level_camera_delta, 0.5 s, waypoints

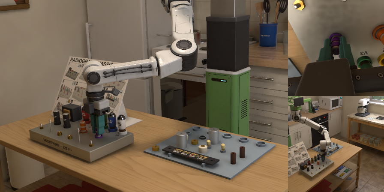R -199 536 1444, 0 100 0, -74 0 67, 17. Base. Camera 608, -1 27 96, 100 5 0

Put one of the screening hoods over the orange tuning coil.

R500498500500501500510 B500500500
